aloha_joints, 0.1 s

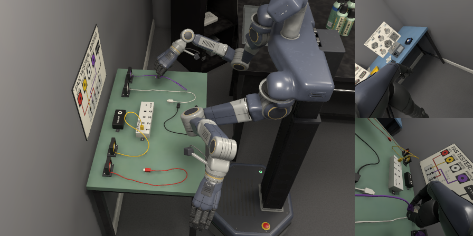R joints 61 31 -51 91 66 -71 -74, 542 -241 118, 44 6 -90, 43 86 26, 4, tips 15 32 124, 16 59 126, 6 44 65, -10 41 59, -21 40 53. L joints 5 68 64 110 -55 -90 -31, 326 556 256, 0 0 -100, -37 -93 1, 96, tips 15 12 123, 21 -106 124, 4 -106 125, -13 -107 122, -28 -104 102. Torso joints 656. Base. Camera 367 1136 1358, 4 -66 -75, -100 -7 0
[0.089, 1.191, 1.111, 1.914, -0.952, -1.573, -0.546, 1.00, 0.015, 0.012, 0.123, 0.021, -0.106, 0.124, 0.004, -0.106, 0.125, -0.013, -0.107, 0.122, -0.028, -0.104, 0.102, 1.058, 0.535, -0.883, 1.586, 1.153, -1.233, -1.285, 0.04, 0.015, 0.032, 0.124, 0.016, 0.059, 0.126, 0.006, 0.044, 0.065, -0.010, 0.041, 0.059, -0.021, 0.040, 0.053, 0.656, 0.000, 0.000, 0.000]

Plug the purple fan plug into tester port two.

[0.089, 1.192, 1.111, 1.913, -0.952, -1.573, -0.546, 1.00, 0.015, 0.012, 0.123, 0.021, -0.106, 0.124, 0.004, -0.106, 0.125, -0.013, -0.107, 0.122, -0.028, -0.104, 0.102, 0.990, 0.561, -0.859, 1.599, 1.134, -1.222, -1.059, 0.00, 0.016, 0.040, 0.122, 0.017, 0.051, 0.124, 0.006, 0.044, 0.065, -0.010, 0.041, 0.059, -0.021, 0.040, 0.053, 0.656, 0.000, 0.000, 0.000]
